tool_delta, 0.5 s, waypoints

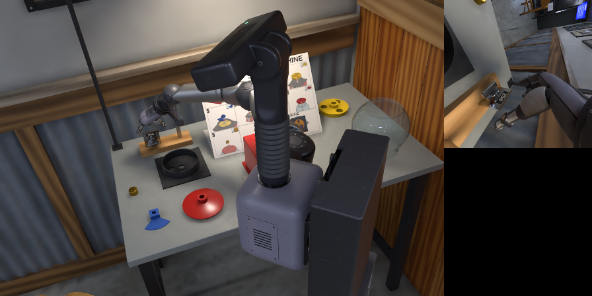R -353 846 1238, -15 86 48, -96 0 -29, 61, tips 13 -11 103, 13 89 104, 5 37 63, -9 34 56. Base. Camera 1715, -7 61 79, 99 11 0

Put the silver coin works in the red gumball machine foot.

R514501514500500500493t500505501i500496501m500499500r500500500
